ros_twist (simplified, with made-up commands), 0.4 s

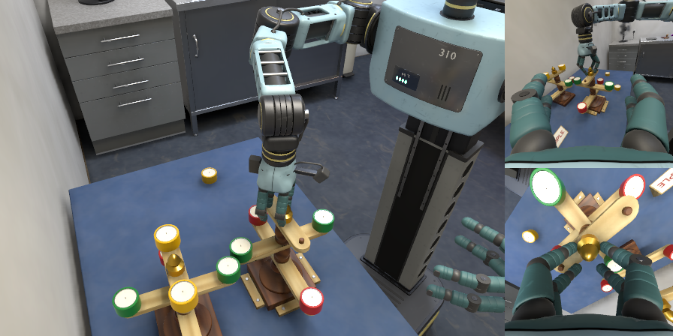R 556 -28 231, 2 0 -100, 85 52 1, 29, tips 18 -23 131, 19 22 132, -19 19 131, -19 -19 131. L 498 278 331, 16 -99 -7, -98 -15 -13, 112, tips 19 66 131, 19 -66 131, -19 -66 131, -19 66 131. Base. Camera 955 352 808, -51 -57 -65, -74 67 -1

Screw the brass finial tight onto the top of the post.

right_twist: {linear: {x: -0.038, y: -0.002, z: -0.001}, angular: {x: -0.01, y: 0.01, z: -2.14}}
right_gripper: {position: 0.008}
right_thumb: {thumb_x: 0.000, thumb_y: 0.080, thumb_z: -0.042}
right_index: {index_x: 0.000, index_y: -0.111, index_z: -0.077}
right_middle: {middle_x: 0.000, middle_y: -0.107, middle_z: -0.069}
right_ring: {ring_x: 0.000, ring_y: 0.103, ring_z: -0.070}
left_twist: {linear: {x: 0.000, y: 0.000, z: 0.000}, angular: {x: 0.00, y: 0.00, z: 0.00}}
left_gripper: {position: 0.112}
left_thumb: {thumb_x: 0.000, thumb_y: 0.000, thumb_z: 0.000}
left_index: {index_x: 0.000, index_y: 0.000, index_z: 0.000}
left_middle: {middle_x: 0.000, middle_y: 0.000, middle_z: 0.000}
left_ring: {ring_x: 0.000, ring_y: 0.000, ring_z: 0.000}
cmd_vel: {linear: {x: 0.000, y: 0.000}, angular: {z: 0.000}}
